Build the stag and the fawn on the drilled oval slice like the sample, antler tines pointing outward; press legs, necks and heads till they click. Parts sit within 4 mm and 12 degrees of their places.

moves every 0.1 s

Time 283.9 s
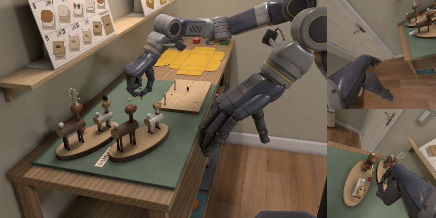C527 R478605480494600495421492439000t519536606i519555608m506545564r490542558l478541552e550573557 L531583377500600500599500513096t515512623i521394624m504394625r487393622l472396602e602589355

R501493501
R503488502
R508487504
R514490506
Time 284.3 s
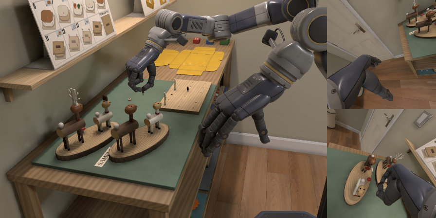C527 R480601481494600495421492439000t519536606i519555608m506545564r490542558l478541552e550572558 L531583377500600500599500513096t515512623i521394624m504394625r487393622l472396602e602589355

R516499507
R514508507
R509512504
R503510502e504504503
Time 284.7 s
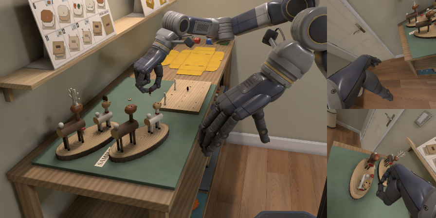C527 R484604483494600495421492439000t519536606i519555608m506545564r490542558l478541552e554575562 L531583377500600500599500513096t515512623i521394624m504394625r487393622l472396602e602589355

R501505500e501500501
R501501500
hold
hold
Rt500504498i501496498
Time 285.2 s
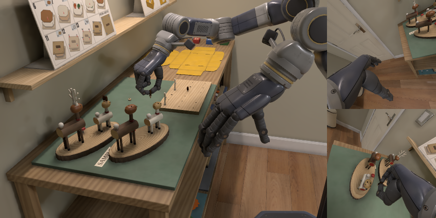C527 R484605483494600495421492439000t519536606i519555608m506545564r490542558l478541552e554575562 L531583377500600500599500513096t515512623i521394624m504394625r487393622l472396602e602589355

hold
R501498501
R501494501
R502489500
